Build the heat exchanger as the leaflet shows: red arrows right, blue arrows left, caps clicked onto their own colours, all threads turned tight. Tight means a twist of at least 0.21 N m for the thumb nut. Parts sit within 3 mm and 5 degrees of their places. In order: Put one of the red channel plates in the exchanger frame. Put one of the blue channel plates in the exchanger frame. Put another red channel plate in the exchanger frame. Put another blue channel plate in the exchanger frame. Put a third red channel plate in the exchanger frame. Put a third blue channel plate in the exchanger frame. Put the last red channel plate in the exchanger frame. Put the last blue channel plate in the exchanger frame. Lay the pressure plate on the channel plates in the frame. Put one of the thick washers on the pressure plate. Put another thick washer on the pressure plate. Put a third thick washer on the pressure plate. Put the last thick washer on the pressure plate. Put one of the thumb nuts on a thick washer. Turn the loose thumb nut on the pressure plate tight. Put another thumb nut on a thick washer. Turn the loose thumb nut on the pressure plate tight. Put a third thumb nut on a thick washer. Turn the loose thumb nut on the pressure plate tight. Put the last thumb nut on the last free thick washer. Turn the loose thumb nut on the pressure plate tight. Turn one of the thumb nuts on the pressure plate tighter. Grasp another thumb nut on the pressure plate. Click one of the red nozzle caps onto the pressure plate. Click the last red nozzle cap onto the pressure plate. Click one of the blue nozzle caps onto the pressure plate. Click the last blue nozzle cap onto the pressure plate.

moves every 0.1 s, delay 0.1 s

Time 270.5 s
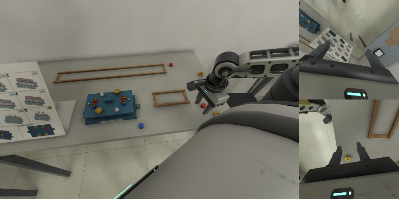C552 R556608321500600500458500591046e611525289 L369495248500600500419500441110e401471192 E464552

R550510502500466500500e507486470
R539511501500473500500
R523509501501483499500
R510506501500492499500
R503504500
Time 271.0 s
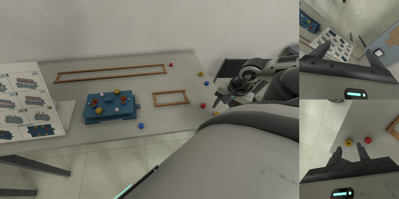C552 R577613322500600500421500561046e614517276 L369495248500600500419500441110e401471192 E464552

R501502500500499500500
R500501500
hold
hold
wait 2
R500503500
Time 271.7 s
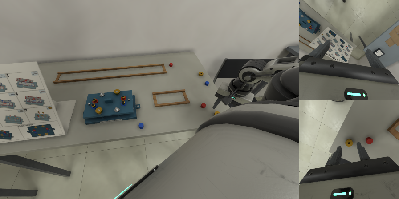C552 R577614322500600500420500560046e614517277 L369495248500600500419500441110e401471192 E464552

R500507500
R500513500
R500518501
R501518501
R501515500
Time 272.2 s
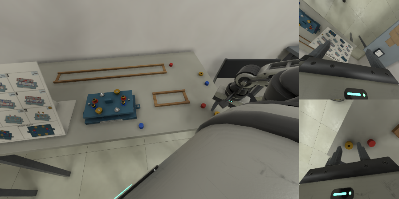C552 R577621322500600500420500560046e614519281 L369495248500600500419500441110e401471192 E464552

R500510500
R499505500
R500502500
hold
hold
R500500500500500500460
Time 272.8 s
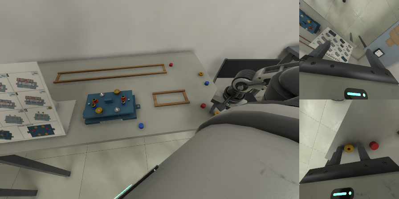C552 R577624322500600500420500560046e613520284 L369495248500600500419500441110e401471192 E464552

R500500500500500500460
R500500500500500500467
hold
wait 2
R499496500e502503494
R497489500500498500500e502500492
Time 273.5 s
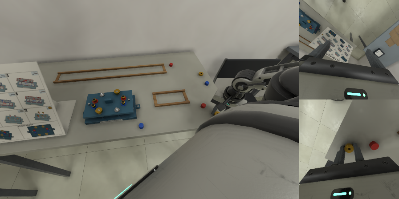C552 R577624322500600500420500560027e613520284 L369495248500600500419500441110e401471192 E464552

R491478501500495500500e502495491
R484469502500491500500e501496492
R474461503500485500500e501499494
R465458505500481500500
R457464506500479500500
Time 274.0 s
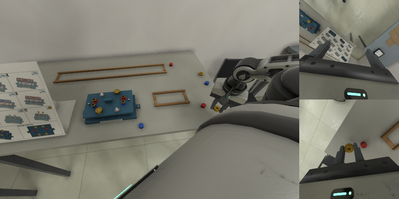C552 R570611323500600500412500548027e614519280 L369495248500600500419500441110e402471192 E464552

R451474507499478500500
R445485508499477500500
R440493508500477500500
R438498508500478501500
R438500509500478501500
